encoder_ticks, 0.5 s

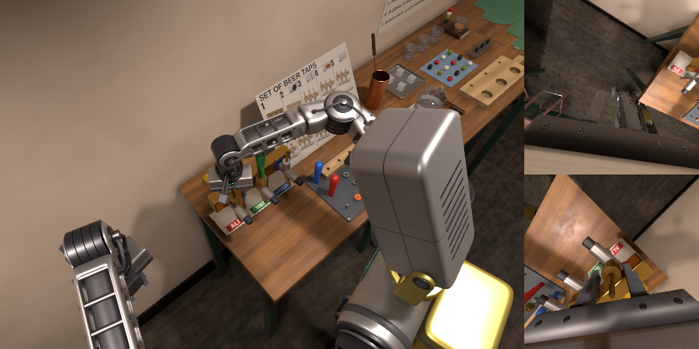R joints 100 12 -101 73 -78 84 107, 506 -29 185, 0 1 -100, 74 67 0, 42. L joints 135 49 -121 84 -63 99 -151, 460 315 353, 0 0 -100, 0 -100 0, 26. Torso joints 472. Base. Camera 119 333 1052, 35 -45 -82, -81 -59 -3
3188,2186,898,2874,1164,3007,3263,42,3589,2608,674,3002,1333,3172,328,26,472,0,0,2048

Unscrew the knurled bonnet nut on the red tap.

3186,2187,901,2875,1162,3010,3214,0,3589,2608,674,3002,1333,3172,328,26,472,0,0,2048
